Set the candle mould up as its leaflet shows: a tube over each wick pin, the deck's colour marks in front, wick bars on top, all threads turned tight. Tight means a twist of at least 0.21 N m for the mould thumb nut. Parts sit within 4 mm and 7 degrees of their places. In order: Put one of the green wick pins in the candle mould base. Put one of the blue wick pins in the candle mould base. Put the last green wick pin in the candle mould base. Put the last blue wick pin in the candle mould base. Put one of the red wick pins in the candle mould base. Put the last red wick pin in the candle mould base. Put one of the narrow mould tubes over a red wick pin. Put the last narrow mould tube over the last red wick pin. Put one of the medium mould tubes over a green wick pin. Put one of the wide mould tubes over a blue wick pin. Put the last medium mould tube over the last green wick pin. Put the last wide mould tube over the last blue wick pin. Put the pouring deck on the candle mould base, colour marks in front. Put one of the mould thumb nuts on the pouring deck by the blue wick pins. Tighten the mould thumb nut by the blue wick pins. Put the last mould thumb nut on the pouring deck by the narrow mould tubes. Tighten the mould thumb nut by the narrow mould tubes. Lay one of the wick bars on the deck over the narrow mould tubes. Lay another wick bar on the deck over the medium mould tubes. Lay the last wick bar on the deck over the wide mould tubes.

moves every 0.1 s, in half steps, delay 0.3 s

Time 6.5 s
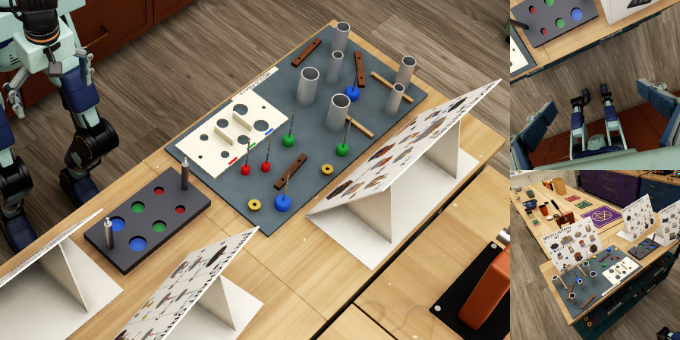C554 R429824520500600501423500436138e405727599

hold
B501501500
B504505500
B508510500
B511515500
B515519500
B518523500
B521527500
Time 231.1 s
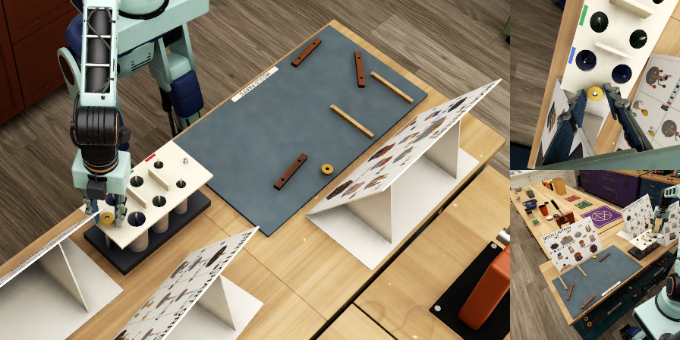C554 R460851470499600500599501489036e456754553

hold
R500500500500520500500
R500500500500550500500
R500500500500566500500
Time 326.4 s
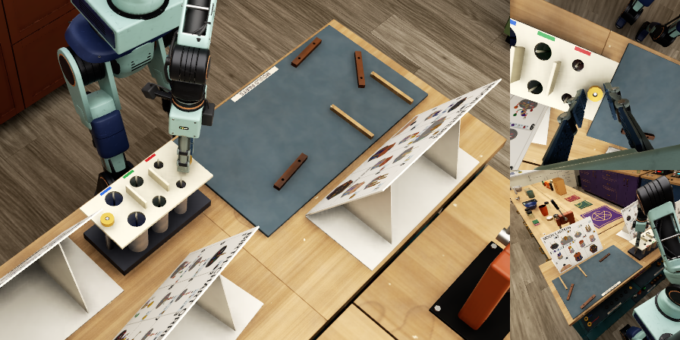C554 R496851510499600501489499599036e499738586

R500500500502392500500
R500500500502394500500
R500500500500392498500
R500500502500392498500
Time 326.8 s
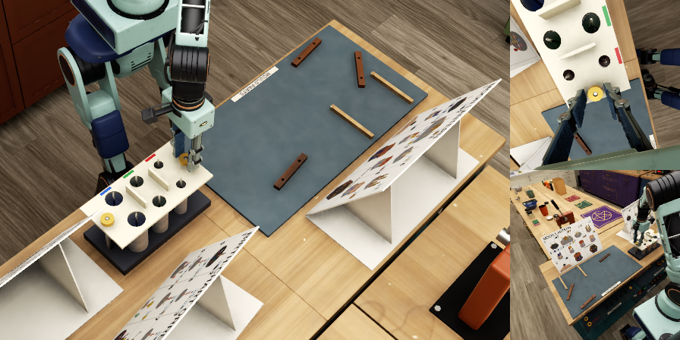C554 R496851510499600501419499559036e493736584

R500500500500392500500
R500500500500392500500
R500500500500394500500
R500500500500392500500
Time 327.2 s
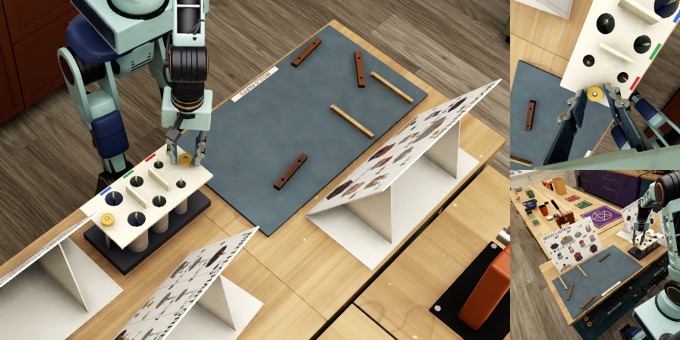C554 R496851510500600501402500481036e486735583

R500500500500392500500
R500498500500392500500
R500500500502392500500e486498494
R500500500502392500500
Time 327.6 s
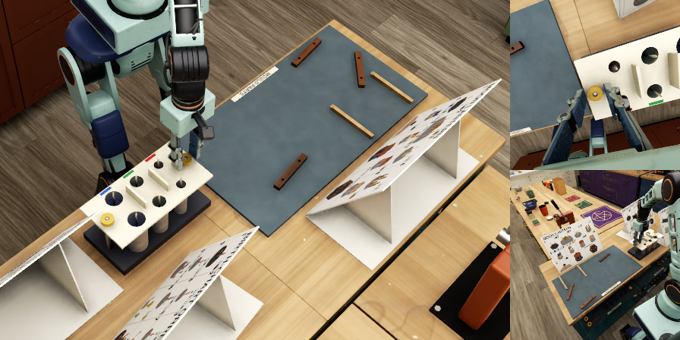C554 R497851510499600501447500415036e481734581

R502502500500390498500
R500500500500392498500
R500498500500392500500
R500500500500416500500
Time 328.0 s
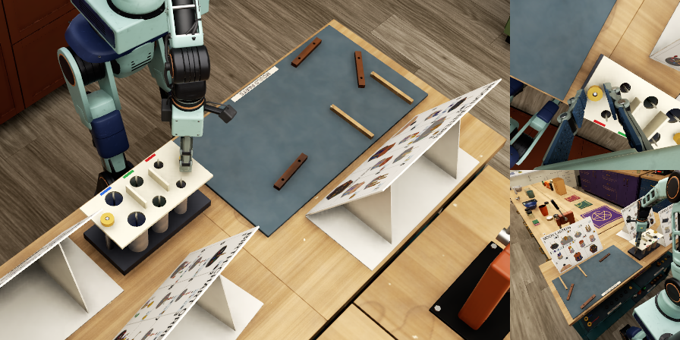C554 R497851510499600501527501404036e477733580

R500500500500458500500
hold
hold
R500500500500502500483
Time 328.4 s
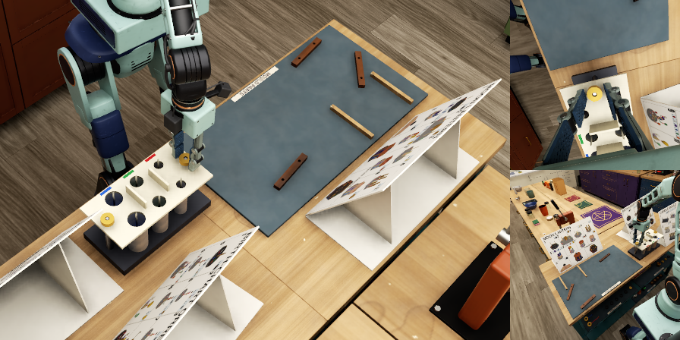C554 R497851510499600501581501442036e474733579

hold
hold
hold
R500500500500508500500
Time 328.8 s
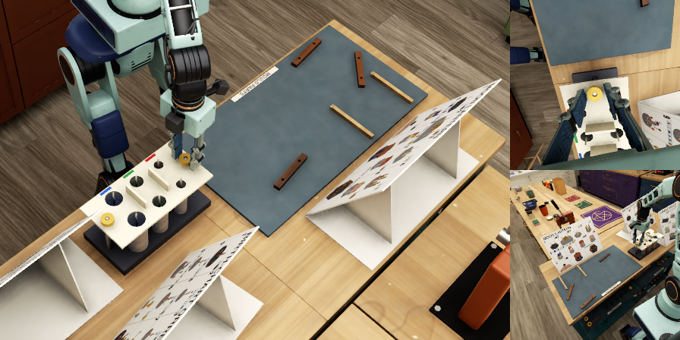C554 R496851510499600501582501442030e474733579

R500500500500544500492
R500500500500582500500
R500500500500598500500
R500500500500602500500
